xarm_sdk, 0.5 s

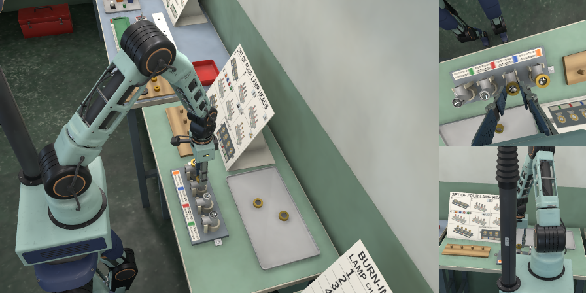R 401 158 96, -1 0 -100, -4 100 0, 33. Base. Camera 203 -697 1182, 20 65 -73, 97 -25 4
arm.set_servo_cartesian([401.4, 157.9, 95.8, -179.9, -0.5, -177.7])
arm.set_gripper_position(202)
base.move(0.0, 0.0, 0.0)

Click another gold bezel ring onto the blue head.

arm.set_servo_cartesian([400.4, 158.0, 84.6, -179.9, -0.6, -177.8])
arm.set_gripper_position(143)
